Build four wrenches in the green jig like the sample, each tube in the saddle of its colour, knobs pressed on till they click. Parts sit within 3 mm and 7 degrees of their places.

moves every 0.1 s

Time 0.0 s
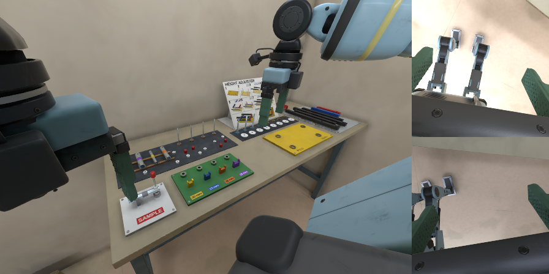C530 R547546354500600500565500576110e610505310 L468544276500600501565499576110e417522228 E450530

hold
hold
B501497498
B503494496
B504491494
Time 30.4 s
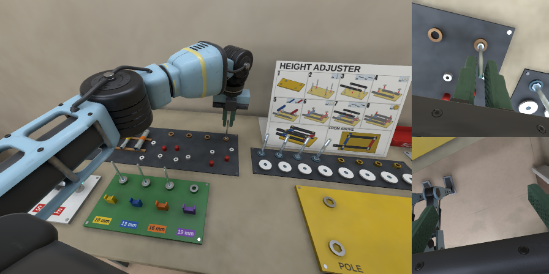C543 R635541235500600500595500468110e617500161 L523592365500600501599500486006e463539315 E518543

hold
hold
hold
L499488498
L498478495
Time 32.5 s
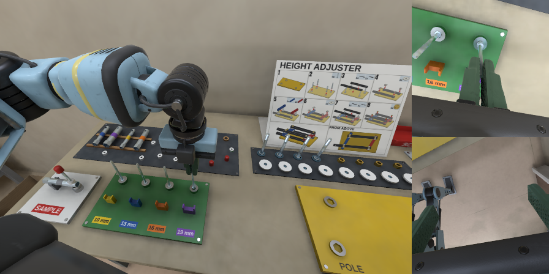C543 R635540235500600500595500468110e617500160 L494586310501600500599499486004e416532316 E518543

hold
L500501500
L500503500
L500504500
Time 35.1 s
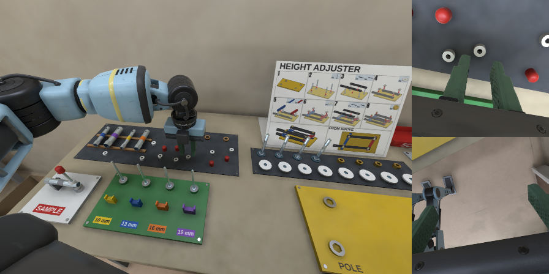C543 R635541235500600500595500468110e617500160 L488604341500600500599500486026e414542316 E518543

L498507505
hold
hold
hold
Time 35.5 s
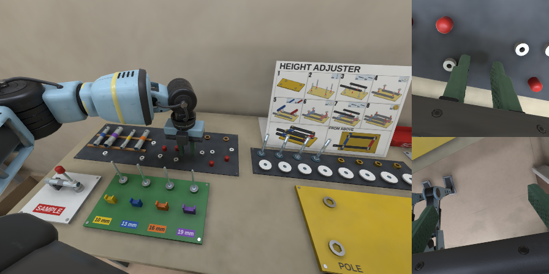C543 R635541235500600500595500468110e617500161 L487605342500600500599500486026e414543316 E518543

hold
L503500501500493500500
L506500503500486500500
L508500503500483500500
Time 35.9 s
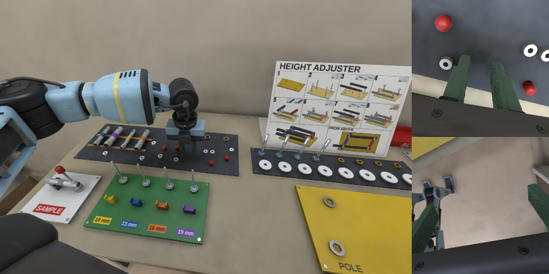C543 R635541235500600500595500468110e617500161 L489605343500600501600500496026e415543317 E518543

L508500503500483500500
L509500504500483500500
L509500504500483500500
L511500504500483500500
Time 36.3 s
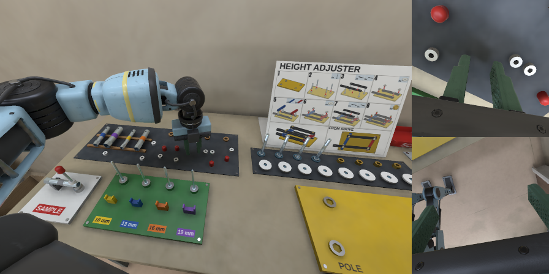C543 R635541235500600500595500468110e617500161 L493605344500600500597500523026e420544318 E518543

L512500505500484500500
L512500505500484500500
L512500505501483500500
L510500504501483500500
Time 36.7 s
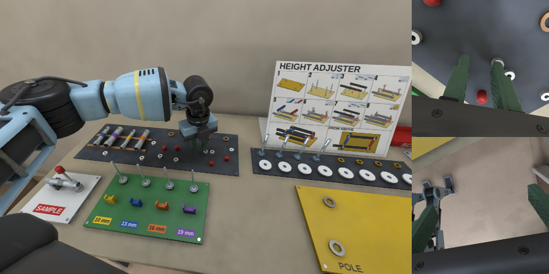C543 R635541235500600500595500468110e617500161 L498605346500600500588500547026e425544319 E518543

L508500503500483499500
L506500502500483499500
L505500502500484500500e507495501
L504500502500484500500e506496501
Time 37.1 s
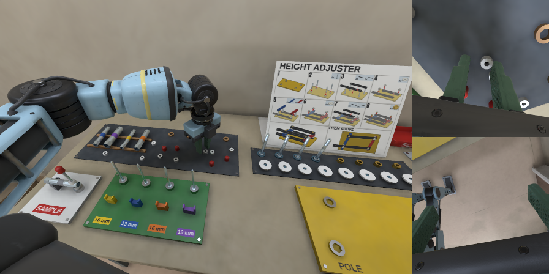C543 R635541235500600500595500468110e617500161 L501605347501600500573499568026e429543319 E518543

L504499502500484500500
L502499501500490500500
hold
L500500500
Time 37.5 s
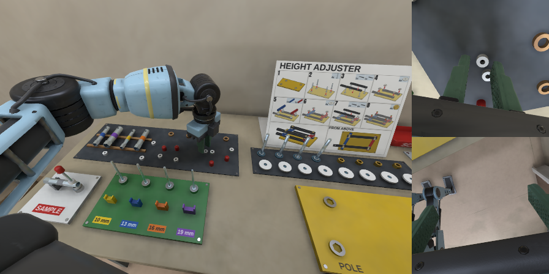C543 R635541235500600500595500468110e617500161 L502605348501600500562499579026e430543319 E518543

hold
L500500500500499500500
L501500501500493500500
L502500501500486500500
L502500501500483500500
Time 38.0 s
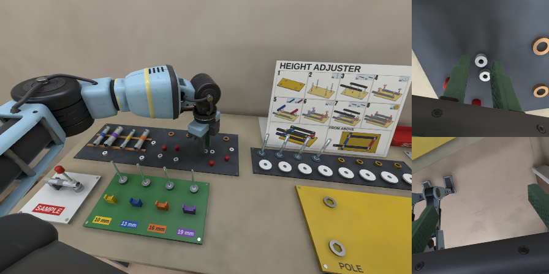C543 R635541235500600500595500468110e617500161 L502605348501600500553499585026e430543319 E518543

L502500501500484500500
L501500501500490500500
hold
hold
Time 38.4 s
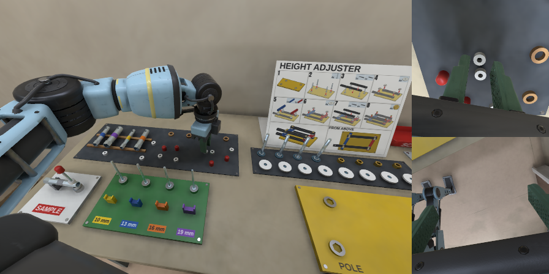C543 R635541235500600500595500468110e617500161 L503605348501600500539499592026e431543319 E518543

L499503500501501497500
L499507499502501495500
L498510499
L499510500500500499500
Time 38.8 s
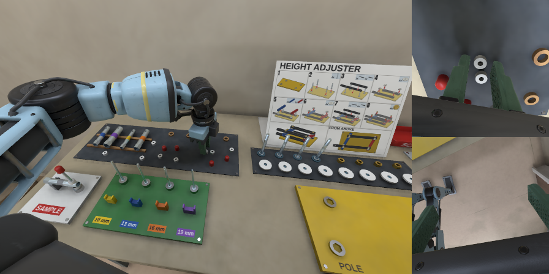C543 R635541235500600500595500468110e617500161 L503607348505600502540496592026e428545319 E518543

L500509500
L500506500
hold
hold
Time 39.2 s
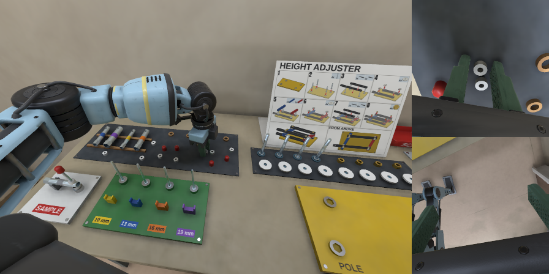C543 R635541235500600500595500468110e617500161 L502610348506600502540496592026e427546319 E518543

L500500500500500500474
hold
hold
hold
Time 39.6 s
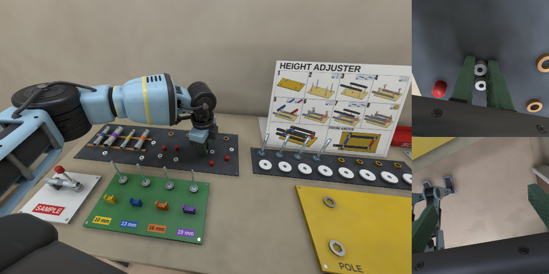C543 R635541235500600500595500468110e617500161 L502610348506600502540496592015e427546319 E518543

hold
hold
L499489499
L496479498500501500500
L487476494500508500500
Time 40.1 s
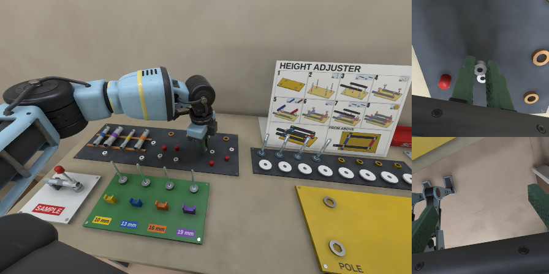C543 R635541235500600500595500468110e617500161 L501604347506600502542496591015e426544319 E518543

L477478489500515501500
L470479485500518501500
L467480483500519501500
L465481483500519501500
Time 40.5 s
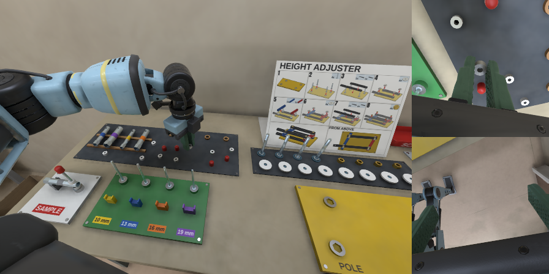C543 R635541235500600500595500468110e617500160 L487595341505600502565496576015e413540316 E518543

L465481482500519501500e466490487
L465481482499519501500e466490485
L464481482499519501500
L465482483500518501500
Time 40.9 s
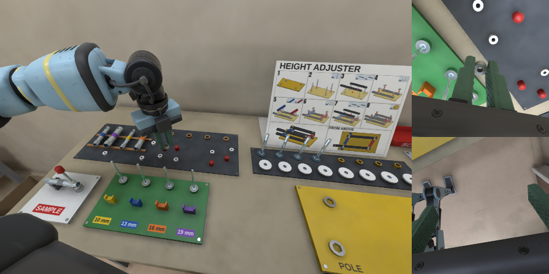C543 R635541235500600500595500468110e617500161 L471586333504600501584496554015e397536309 E518543

L465483483500518501500
L464485482500519501500
L463488481500519501500
L463492481500519501500
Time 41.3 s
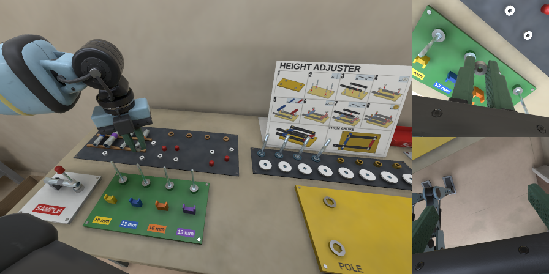C543 R635541235500600500595500468110e617500161 L455580325503600501596497528015e383536300 E518543

L464496483500519501500
L468500485500518502500
L473503487500518502500
L483507491500519501500
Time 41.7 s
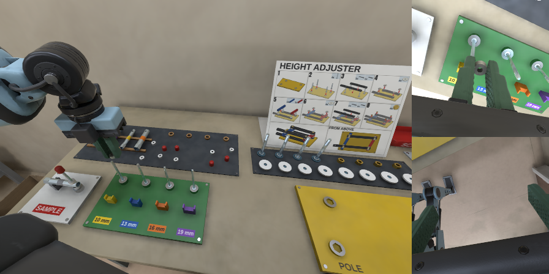C543 R635541235500600500595500468110e617500161 L442581319501600501600499499015e372539289 E518543

L491509496500517501500
L497506499500510501500
hold
hold
L500500500
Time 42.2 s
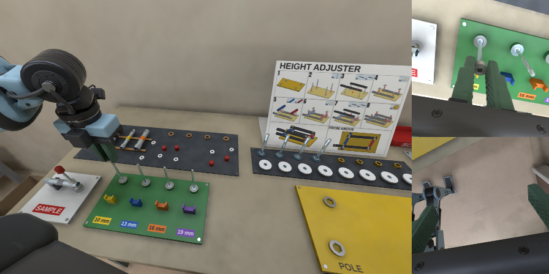C543 R635541235500600500595500468110e617500161 L441583319500600501599500486015e370540287 E518543

hold
L500501500
L500503500
L500505500
L500507500
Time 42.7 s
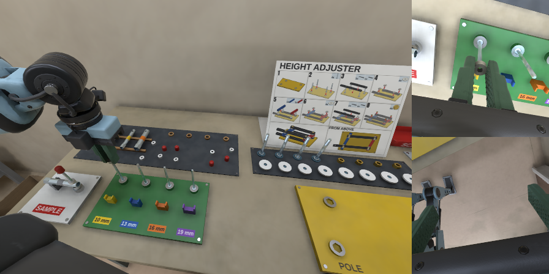C543 R635541235500600500595500468110e617500161 L441584319500600501599500486015e370540287 E518543

L500512500
L500520500e498501499
L500530500
L500537500
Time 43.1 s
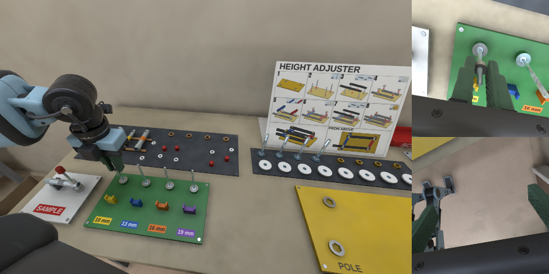C543 R635541235500600500595500468110e617500161 L441596319500600501599500486015e370542286 E518543

L500533500
L500524500
L500515500
L500508500
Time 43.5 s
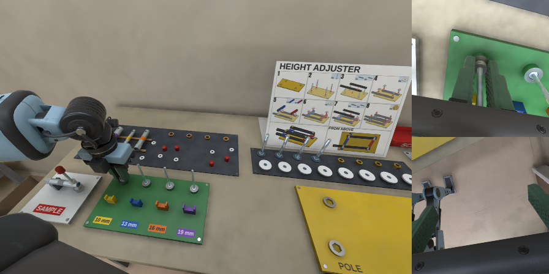C543 R635541235500600500595500468110e617500161 L441605319500600501599500486015e370545286 E518543

hold
hold
hold
L500500500500500500515
hold
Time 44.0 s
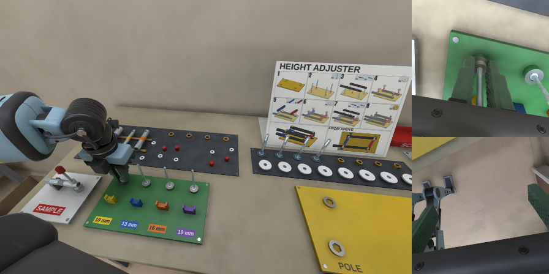C543 R635541235500600500595500468110e617500161 L441606319501600501599500486022e370545286 E518543

hold
hold
L500496505
L502489513
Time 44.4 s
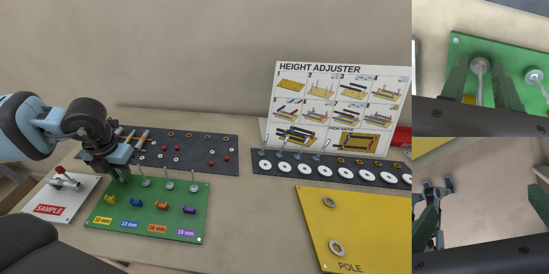C543 R635541235500600500595500468110e617500161 L441605320501600501599500486030e370545287 E518543

L503479520
L504469523
L506474526e513490515
L509492530e516492518
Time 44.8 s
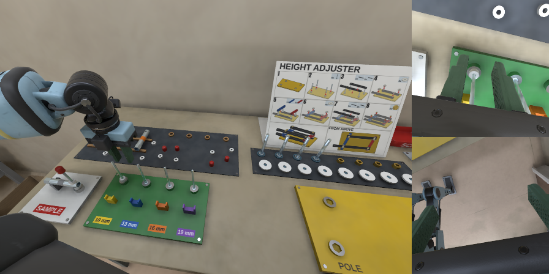C543 R635541235500600500595500468110e617500161 L443594330501600501599500486030e374542292 E518543

L511510531e517500518
L511523528
L508526520
L503522509
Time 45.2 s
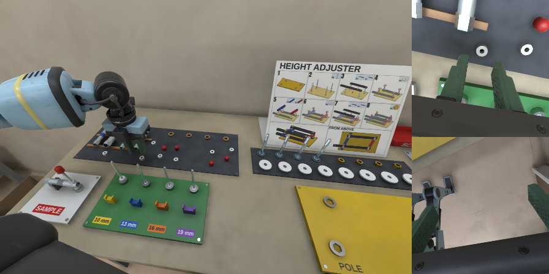C543 R635541235500600500595500468110e617500160 L447602341500600501599500486030e382543299 E518543

L501513502
hold
L500501500
hold
hold
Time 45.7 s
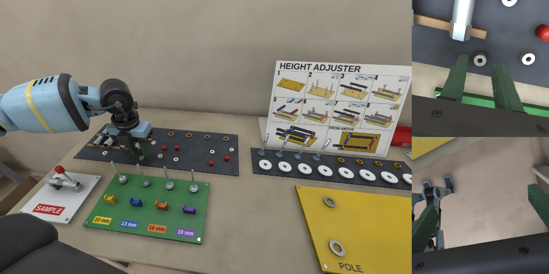C543 R635541235500600500595500468110e617500161 L447605342500600501599500486030e382544299 E518543

L500507500
L500513499
L500512499
L500508500
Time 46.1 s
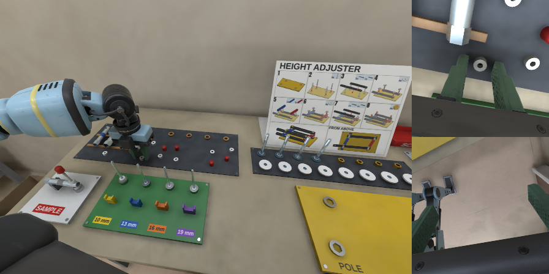C543 R635541235500600500595500468110e617500160 L447609341500600501599500486030e382546299 E518543

hold
hold
L500500500500500500470
hold
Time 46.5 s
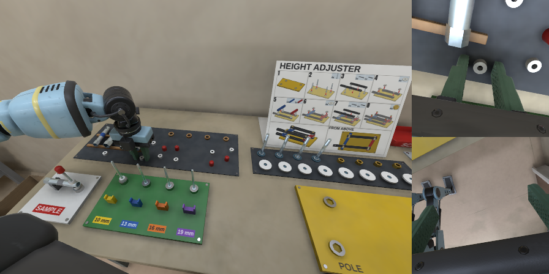C543 R635541235500600500595500468110e617500161 L447610342500600501599500486023e382546299 E518543

hold
hold
hold
hold
L502489496
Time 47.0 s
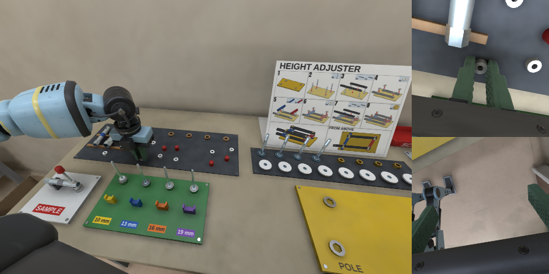C543 R635541235500600500595500468110e617500161 L448609341500600501599500486015e382546299 E518543

L504476490
L508467481
L512462473e498485498
L514460469
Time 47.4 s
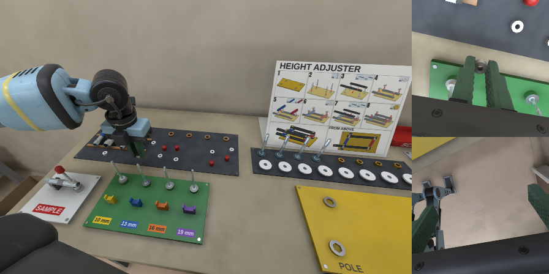C543 R635541235500600500595500468110e617500161 L452594332500600502599500486015e381542298 E518543

L514461468
L514468467
L514477468
L510491477
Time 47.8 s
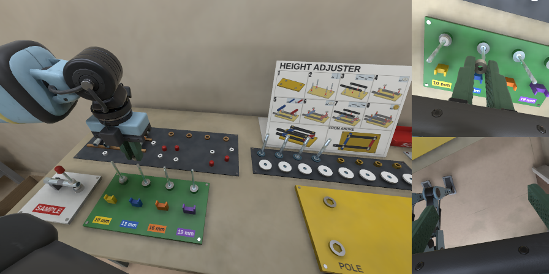C543 R635541235500600500595500468110e617500161 L457582318500600502599500486015e382537299 E518543

L506502487
L503505494
hold
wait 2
L500501500
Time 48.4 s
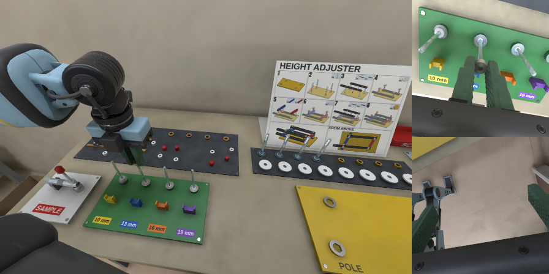C543 R635541235500600500595500468110e617500161 L458583316501600501599500486015e383537299 E518543

L500503500
L500505500
L500507500
L500513500
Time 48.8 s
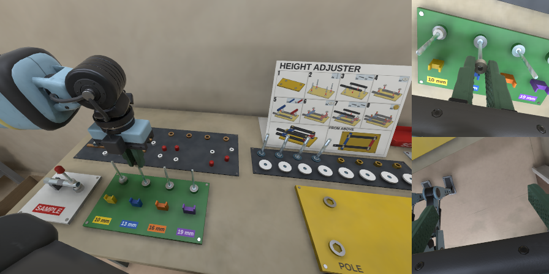C543 R635541235500600500595500468110e617500161 L458585316500600501599500486015e383537299 E518543

L500520500
L500530500e500508500
L500537500e500509500
L500533500
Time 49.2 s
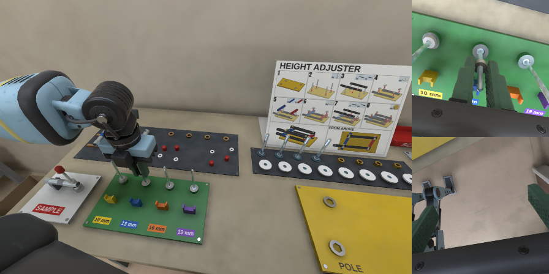C543 R635541235500600500595500468110e617500161 L459598316500600501599500486015e382542299 E518543

L499524500
L499515500
L500508500
hold
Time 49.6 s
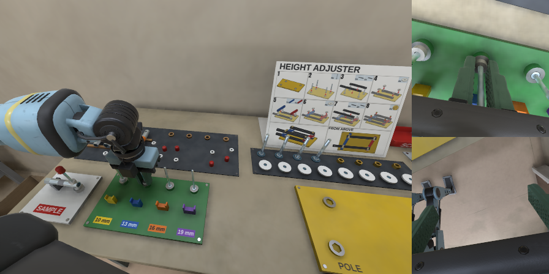C543 R635541235500600500595500468110e617500161 L458606316501600501599499486015e382545299 E518543

hold
L500500500500500500516
hold
hold
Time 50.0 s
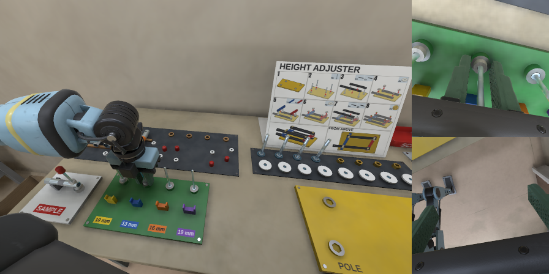C543 R635541235500600500595500468110e617500161 L458606316501600501599499486031e382545299 E518543

hold
L500499502
L501493510
L503487521
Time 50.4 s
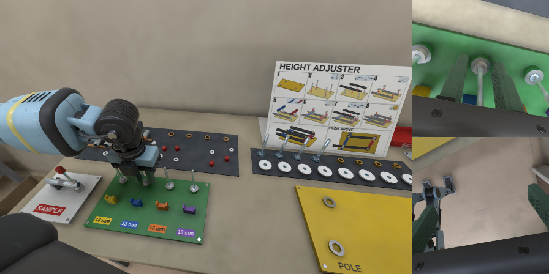C543 R635541235500600500595500468110e617500161 L459605318501600501599499486031e383544300 E518543

L505487535
L507492547500500500497
L508500549e520498515
L507506543e520500514
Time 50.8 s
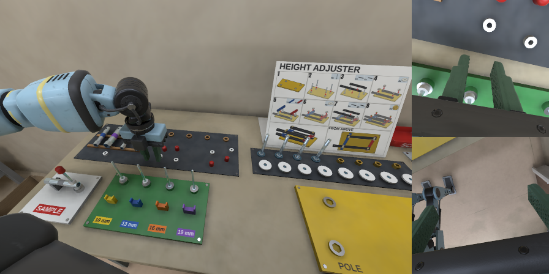C543 R635541235500600500595500468110e617500160 L462601336501600500599499486028e390543305 E518543

L504509528e512502508
L502511512
L501509504
L500504501
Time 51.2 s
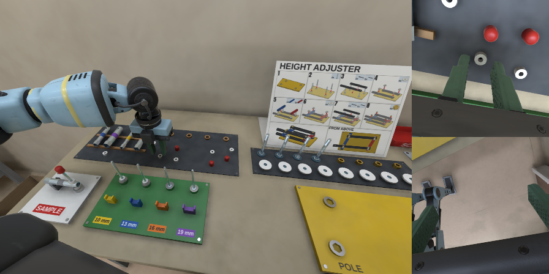C543 R635541235500600500595500468110e617500161 L463605344500600501599500486028e394544308 E518543

hold
hold
L500507500
L500513500
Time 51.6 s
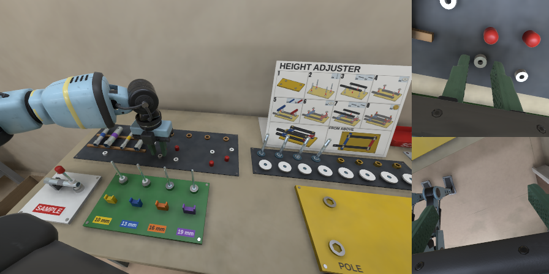C543 R635541235500600500595500468110e617500161 L463607344500600501599500486028e394544308 E518543

L500512500
L500507500
L500503499
L500501499
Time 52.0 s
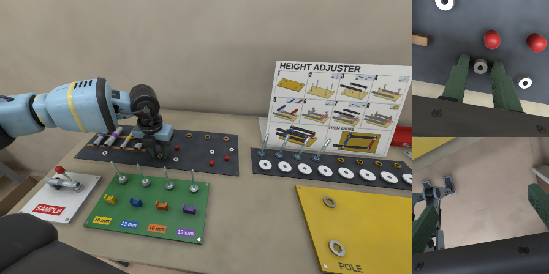C543 R635541235500600500595500468110e617500161 L463610343500600501599500486028e394546308 E518543

hold
L500500500500500500472
hold
hold
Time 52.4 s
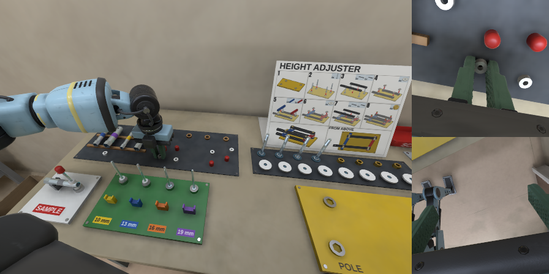C543 R635541235500600500595500468110e617500161 L463610343500600501599500486015e394546308 E518543

hold
hold
hold
L501491497
L503481492
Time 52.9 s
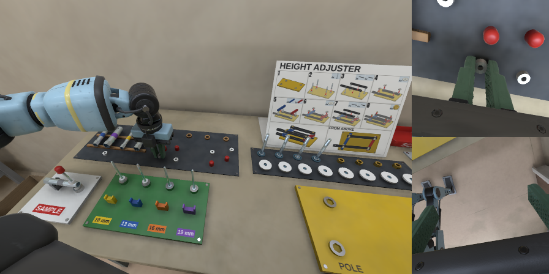C543 R635541235500600500595500468110e617500160 L463607342500600501599500486014e394546308 E518543

L508473483
L512469474
L514468469
L514469468e503483501
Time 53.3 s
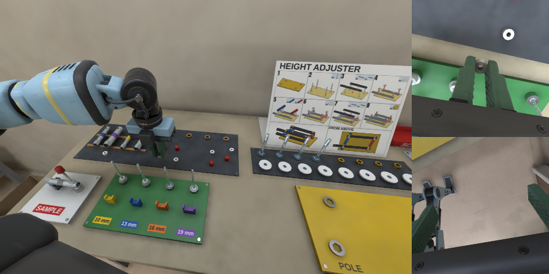C543 R635541235500600500595500468110e617500161 L468594331501600501599500486014e393541307 E518543

L514469469
L515470469
L514477469
L513486472
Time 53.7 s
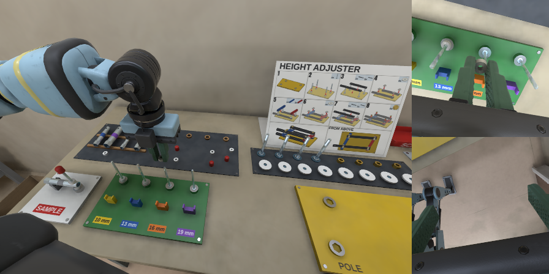C543 R635541235500600500595500468110e617500161 L474582317500600501599500486014e396534309 E518543

L509497481
L505504490
L502505496
hold
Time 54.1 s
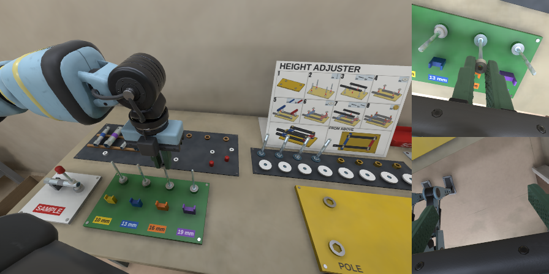C543 R635541235500600500595500468110e617500161 L476583313501600501599500486014e399534310 E518543

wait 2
L500501500
L500503500
L500505500
L500507500
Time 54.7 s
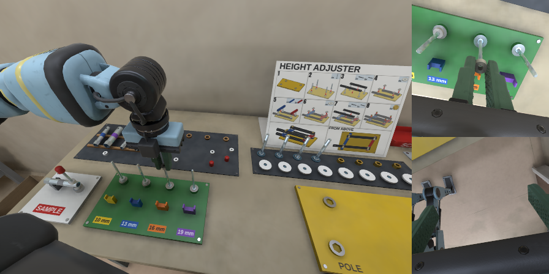C543 R635541235500600500595500468110e617500161 L476585313501600501599500486014e399535310 E518543

L500512500
L500520500
L500531500e500512501
L500537500e500513501
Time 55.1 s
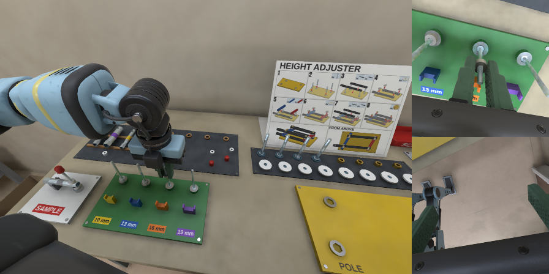C543 R635541235500600500595500468110e617500160 L476595313500600500599500486014e398538310 E518543

L500532500
L500524500
L500516500
L500508500
